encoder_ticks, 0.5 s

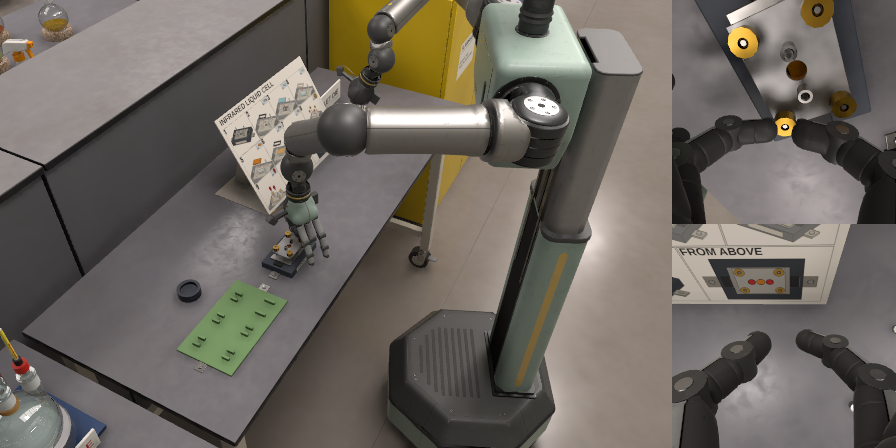R joints 100 75 -120 132 -64 -37 -108, 452 -374 142, 42 -16 -89, -36 -93 0, 17, tips 0 -18 145, 23 103 129, 0 16 146, -23 102 130. L joints 96 11 -129 86 -53 8 -65, 538 78 50, -1 -1 -100, 65 -76 0, 8, tips 0 14 129, 23 -79 145, 0 -12 131, -23 -78 145. Torso joints 795. Base. Camera 368 1210 1146, 5 -74 -67, -100 -7 0
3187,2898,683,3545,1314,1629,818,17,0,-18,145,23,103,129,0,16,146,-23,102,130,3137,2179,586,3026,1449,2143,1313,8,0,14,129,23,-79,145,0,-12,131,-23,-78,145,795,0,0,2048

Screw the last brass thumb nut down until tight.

3189,2899,684,3546,1312,1631,819,17,0,-19,145,23,103,129,0,16,146,-23,102,130,3131,2181,599,3025,1435,2133,1076,0,0,0,119,23,-79,145,0,10,116,-23,-79,145,794,0,0,2048
